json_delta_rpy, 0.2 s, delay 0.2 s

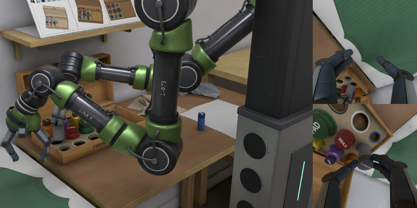R 562 277 946, 20 23 -95, -77 64 -1, 30, tips 0 -24 145, 12 22 146, -12 24 146. L 389 456 952, 4 -3 -100, 53 85 -1, 56, tips 0 37 145, 12 -36 147, -12 -36 147. Base. Camera -590 818 1527, 70 -59 -39, -64 -77 1

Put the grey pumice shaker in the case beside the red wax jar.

{"right": {"position": {"x": 0.5, "y": 0.0, "z": -1.0}, "grip": 0.12}}
